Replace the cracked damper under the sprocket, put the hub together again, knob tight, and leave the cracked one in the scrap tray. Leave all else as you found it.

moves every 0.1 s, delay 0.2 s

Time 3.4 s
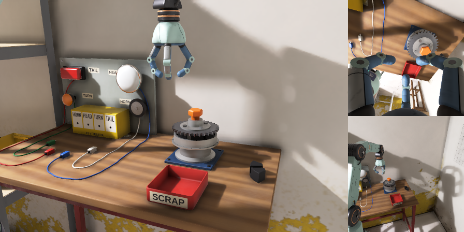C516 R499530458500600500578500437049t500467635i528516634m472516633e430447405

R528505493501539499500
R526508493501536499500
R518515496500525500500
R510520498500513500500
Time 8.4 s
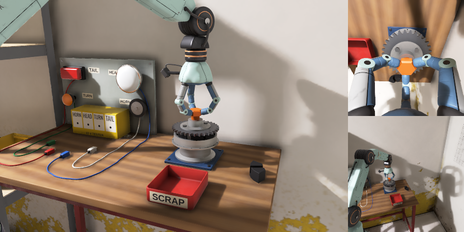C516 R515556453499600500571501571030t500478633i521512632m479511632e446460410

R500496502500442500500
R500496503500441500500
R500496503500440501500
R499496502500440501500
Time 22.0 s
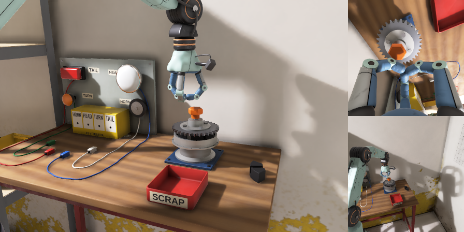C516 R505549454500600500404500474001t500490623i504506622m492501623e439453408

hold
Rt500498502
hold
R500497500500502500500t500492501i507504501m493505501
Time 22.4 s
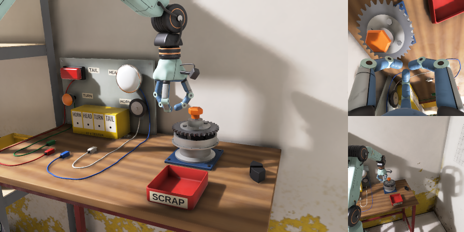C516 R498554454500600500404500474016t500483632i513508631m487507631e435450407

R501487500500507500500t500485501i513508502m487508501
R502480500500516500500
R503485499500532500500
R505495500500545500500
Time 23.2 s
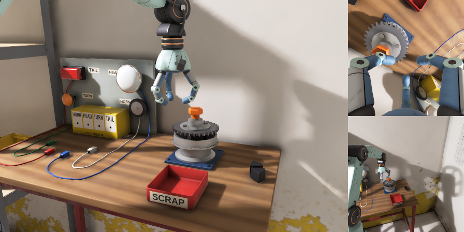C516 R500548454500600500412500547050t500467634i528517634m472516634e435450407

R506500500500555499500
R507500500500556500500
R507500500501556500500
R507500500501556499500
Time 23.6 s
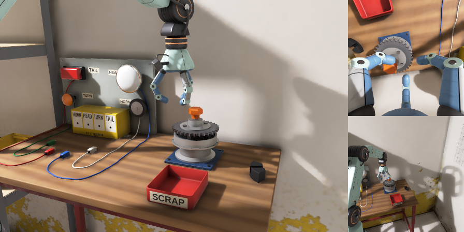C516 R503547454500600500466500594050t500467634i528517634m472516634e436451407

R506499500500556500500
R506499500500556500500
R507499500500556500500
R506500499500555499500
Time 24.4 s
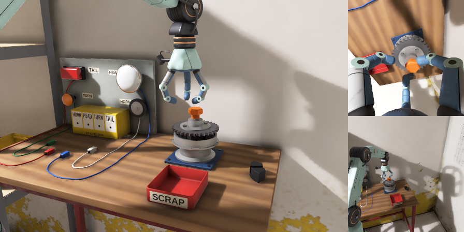C516 R508547454500600500597500525050t500467634i528517634m472516634e440454408

R506500500500556500500
R506500499500556500500
R507499500500556499500
R507499500500555499500
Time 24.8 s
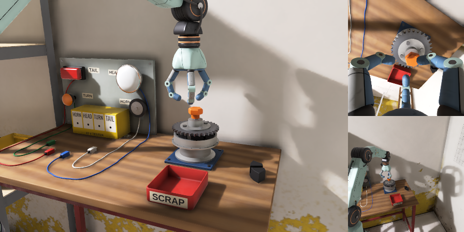C516 R511547454500600500583500445050t500467634i528517634m472516634e442455408

R506499500500555499500
R505502500500550500500
R504510500500538500500
R503517500500524500500
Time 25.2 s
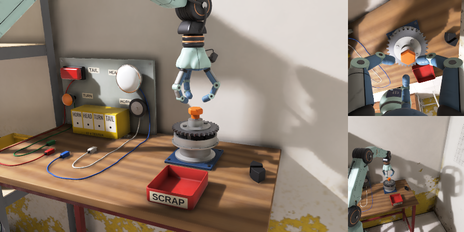C516 R514546454500600500516500401050t500467634i528517634m472516634e443457409

R501519500500511499500
R500517500t500509499i493496499m507496499
R500510500t500513499i490494499m510494499
R500503500t500511499
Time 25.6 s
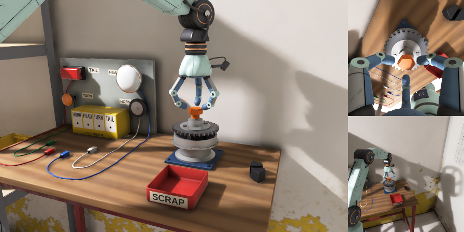C516 R515552454500600500476500403050t500467634i528517634m472516634e445459410

Rt500507499
Rt500505497i493496495m506496496
Rt500513492i483490487m516491488
Rt500519487i475485479m524486480
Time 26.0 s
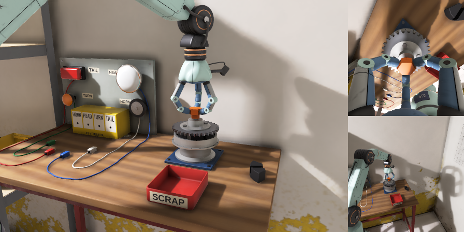C516 R515555454500600500476500403033t500477634i522513634m479512634e446460410

Rt500520487i475485479m524486480
Rt500517489i478487483m521487484
Rt500514491i481489487m517490488
hold
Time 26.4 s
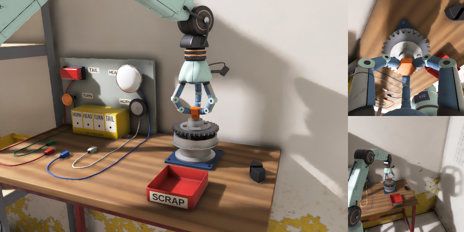C516 R515555454500600500476500403030t500478633i521512632m480512632e446460410

hold
R500498500500475500500
R500498500500451501500
R500498500500441501500t500515491i481488486m519489487
R500498500500441500500t500516489i478487483m521488484
R500498500500440500500t500518487i476486481m523486481
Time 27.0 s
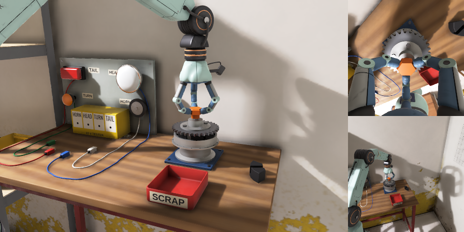C516 R515555454500600500512500401031t500478633i521512632m480512632e446460410

R500498500499440500500t500519486i475485479m524486480
R500497500499441500500i476485480
R501497501500440500500
R501497501500440500500
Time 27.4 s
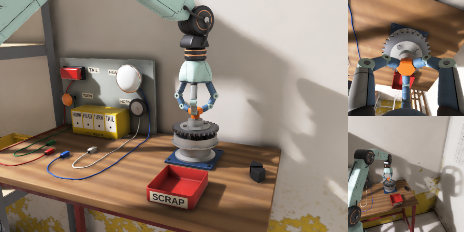C516 R515555454500600500584500446030t500478633i520512632m480512632e446460410

R501497501500440500500
R500497501499440500500
R500497501499440500500
R500497502500440500500
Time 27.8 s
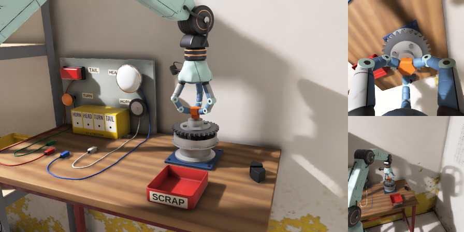C516 R515555453500600500595500531030t500478633i520512632m480512632e446460410

R500496502500441500500
R500496502500440500500
R500496502500440500500
R499496502500441500500
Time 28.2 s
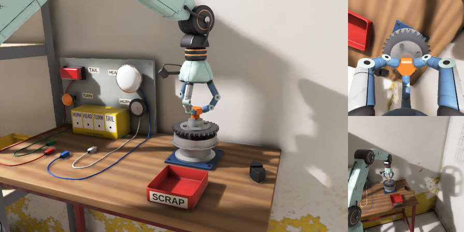C516 R515555453500600500536500593030t500478633i520512632m480512632e446460410

R499496502500441500500
R499498501499440500500
R499500501499440500500
R499500501500440500500
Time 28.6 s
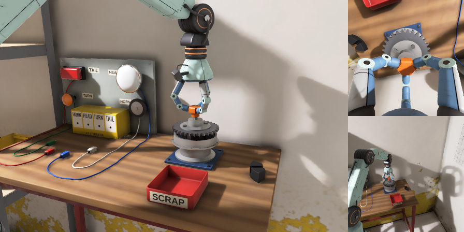C516 R515554454500600500450500587030t500478633i521512632m480512632e446459410

R499500501500445501500
R499500500500465501500
R499500500500487500500
hold
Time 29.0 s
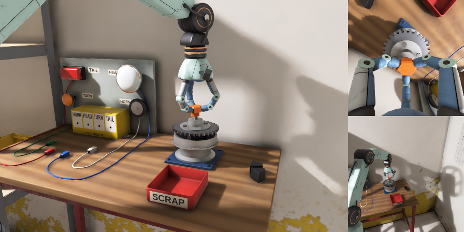C516 R515554454500600500402500518030t500478633i521512632m480512632e446459410

Rt500518487i477487483m522487483
R499498500t500520486i475486481m523486481
R497486500
R491476501
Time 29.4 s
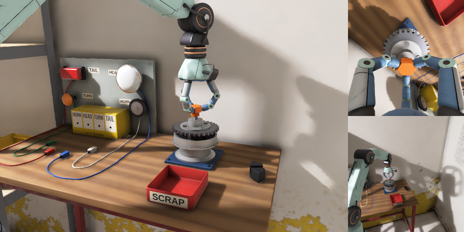C516 R515554454500600500400500506030t500478633i521512632m480512632e446459410

R476489501t500516489i479488485m520488485
R461509501t500514490i482489488m517490488
R453523501
R451529501t500516489i480488486m519488486
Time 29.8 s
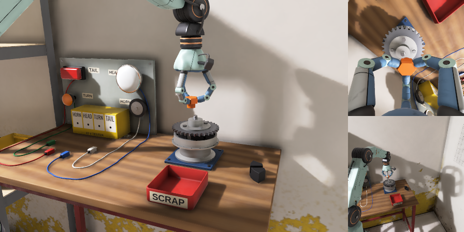C516 R510548454500600500400500506030t500478633i521512632m480512632e441455408

R452530501t500518487i477487483m522487483
R452531502t500520486i475486481m524486481
R455534502
R460537501
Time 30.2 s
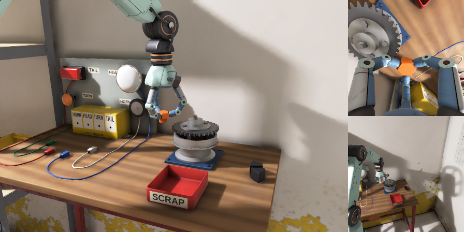C516 R490559455501600500400501507030t500478633i521512632m480512632e432449408

R475542501
R489544500
R497535500
R500521500t500515490i480488487m519489487
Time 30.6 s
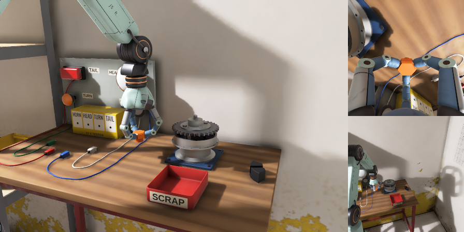C516 R473575455501600500400501507030t500478633i521512632m480512632e430450412

R500510500t500505497i492496496m507496496
Rt500499500i501500500m499500500
Rt500497500i502502500m497501500
Rt500495500i504502500m496502500
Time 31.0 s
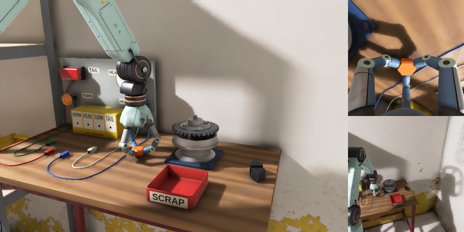C516 R473586455500600500400500507031t500478632i521512633m480512632e434455416

Rt500490501i508505502m492505502
Rt500491501m492505502
Rt500494501i504502501m495503501
Rt500499500
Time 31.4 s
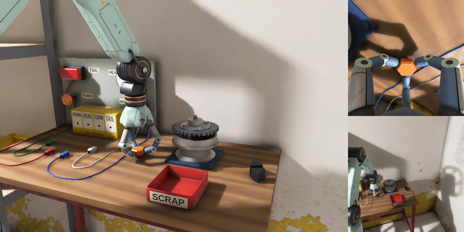C516 R473586455500600500400500507041t500472633i525515633m476514633e434455416

Rm500499500
Rt500501500
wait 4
R500501500
hold
hold
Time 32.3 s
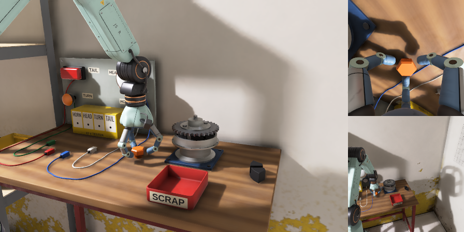C516 R473586455500600500400500507050t500467634i529517634m471516634e434455416

hold
R500487500
R500472500
R503459500
R508454499500502500500i499499500m501500500
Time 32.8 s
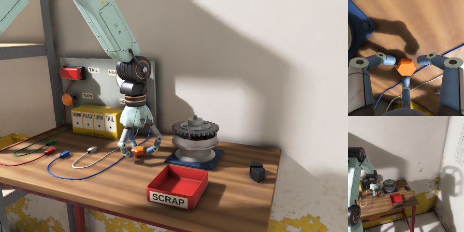C516 R473585455500600500400500507050t500467634i529517634m471516634e434454415

R522459499500505500500i499499499m501500499
R535468499500508501500
R545476499500510501500i500500499
R548480498500511500500
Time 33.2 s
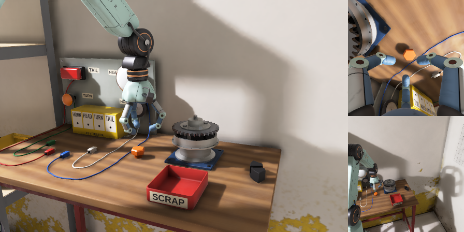C516 R477567455501600500401501510050t500467634i528516634m471516634e428447408

R548482498500511499500
R548482499500510499500
R546485499500510500500
R541491499500509500500
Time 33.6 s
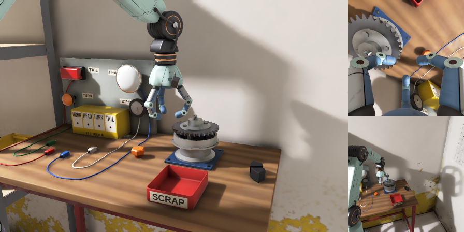C516 R497557454500600500403500526049t500467634i528516633m472516633e436451408

R528508499500506500500
R514525500500503499500
R505528500
R501520500
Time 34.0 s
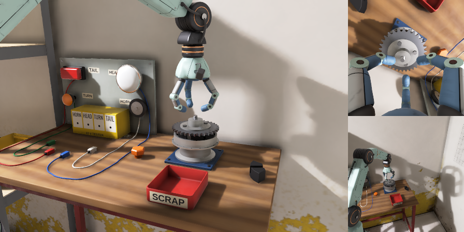C516 R514556454499600500407499538049t500467634i528516633m472516633e447461410

R500510500
hold
hold
Rt500506499i495497500m505497500
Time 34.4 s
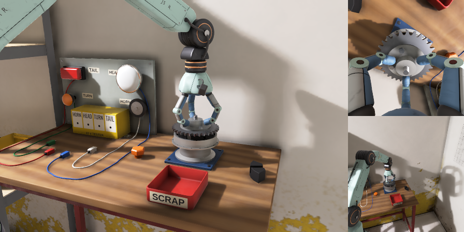C516 R515563454500600500408500538049t500467634i528516633m472516633e448462411

Rt500512499i489494500m510494500
Rm510494500
Rt500498501i495497500m505497500
Rt500505497i494496496m505497497
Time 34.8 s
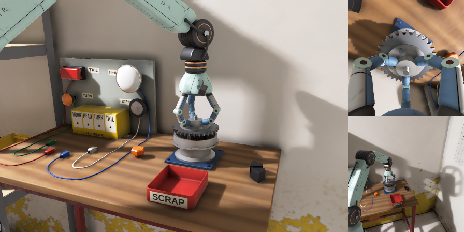C516 R515563454500600500408500538037t500473634i523513633m477513633e448462411

Rt500514492i484491489m515491489
Rt500522487i476487481m523487481
Rt500523486i474486478m525486479
hold
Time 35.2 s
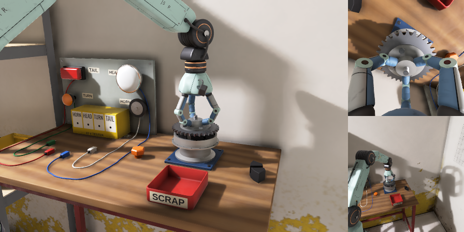C516 R515563454500600500407500538035t500474633i522513633m479512633e448462411

Ri475485479
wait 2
R499492500
R499483500
R500474500500501500500
R499466500
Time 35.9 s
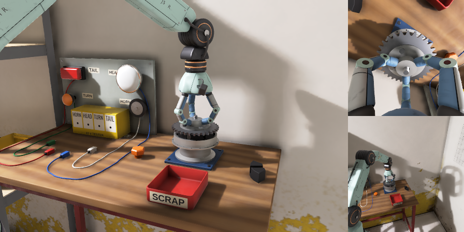C516 R515561454500600500407500538034t500475633i522513633m479512633e447461411

R499458500
R498455499
R490464492500502500500
R482477485500504500500
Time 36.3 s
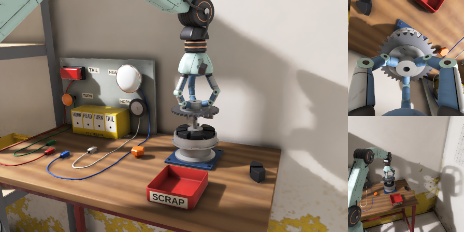C516 R515545454500600500408500539034t500475633i522513633m478512633e444457408

R473496479500506500500
R468512476500507500500
R467520474500507500500
R466521473500507501500
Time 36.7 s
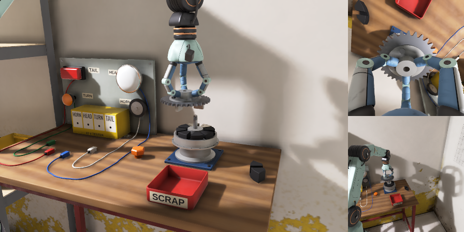C516 R506542447500600500411500545034t500475633i522513633m478512633e437450404

R466520473500507501500
R467520474500507500500
R466520474500507500500
R465520474499507501500
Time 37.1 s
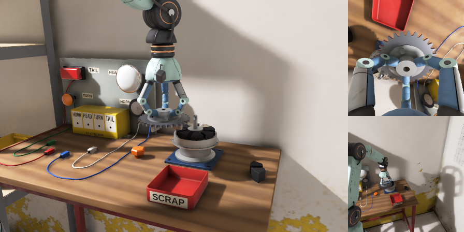C516 R492552435500600501416500554034t500475634i522513633m478512633e428443398

R466519474499507501500
R467521474500507500500
R471525477500506500500
R476531482500505501500
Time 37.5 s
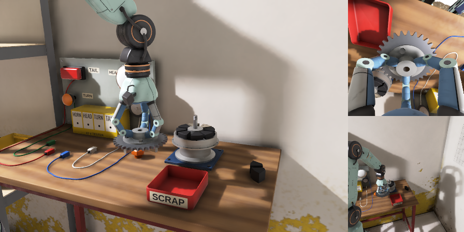C516 R476564423501600501423500564034t500475634i522513633m478512633e421438393

R487532490500503501500
R496529496
R499521500
R499514500t500516490i480487485m520489485
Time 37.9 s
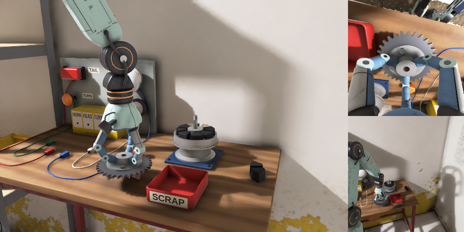C516 R469577418500600501426500568034t500475634i522513633m478512633e424440395

R500506500t500506497i492495496m508496496
Rt500499500i501500500m499500500
Rt500496500i503501500m497501500
Rt500494500i504502500m495502500
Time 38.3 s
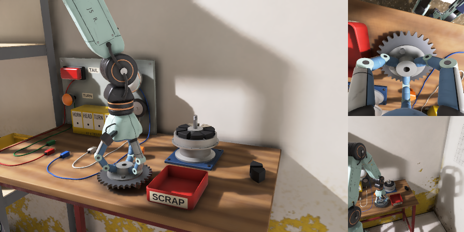C516 R469582418500600501426500568035t500475633i522514633m478513633e429443398

Rt500492501i506503500m493504500
Rt500495500
Rt500498500i504502500
hold
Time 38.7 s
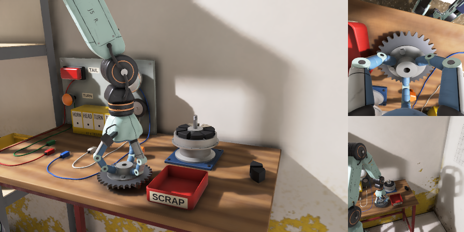C516 R469582418500600500426500568047t500468634i527516633m473515633e429443398

Ri502501500
Ri499500500m500501501
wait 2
R502487502m501501501
R506474505499501500500t500501500i499499500m502500500
R517471515497502501500t500503499i496497498m505497498
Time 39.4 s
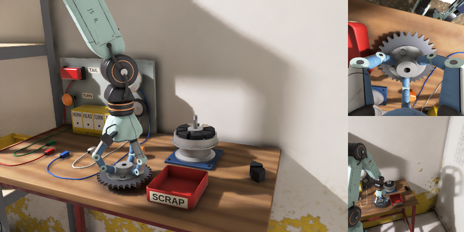C516 R469582418500600500426500568050t500467633i529517633m471516633e429443398

R529476526496503502500t500506498i491495496m509494495
R537480533495504502500t500501500i498499499m502498499
R539482534494504502500t500499500i502501501m498501501
R538484534495504501500
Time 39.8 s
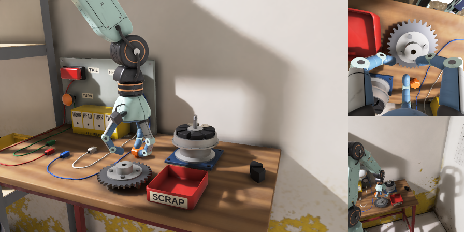C516 R476571424498600497428501569043t500470633i525514631m475515632e427442398

R539484535495504501500
R539484534495504501500
R539484535495504501500
R539484535495504501500
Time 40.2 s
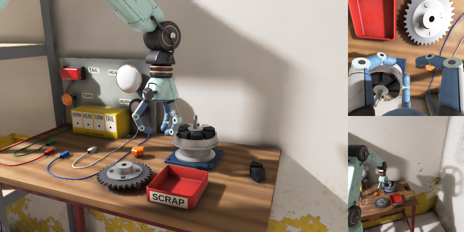C516 R493563438495599489432505573045t500469633i526515632m474515633e436450406

R539484535495504501500
R537488533496503501500
R532495529496503500500
R521512518
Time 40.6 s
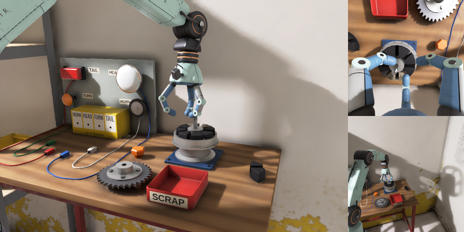C516 R509556453492598481437509577046t500469633i527515632m473515633e448465416

R510527508499501500500
R503527502
R501520501
R500511500
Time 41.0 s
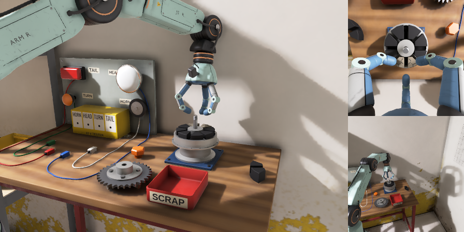C516 R518561461490597477439512578046t500469633i527515632m473515633e456482423

R500504500
hold
hold
hold
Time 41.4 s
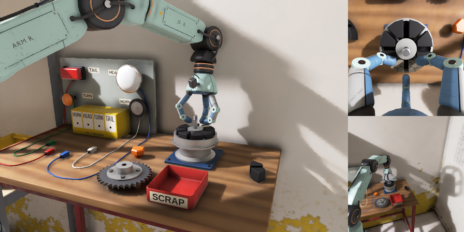C516 R518566461490597477439512578046t500469633i527515632m473515633e457484424

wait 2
R499504500
R499508499
R499509500
R500506500501500499500
R500504500
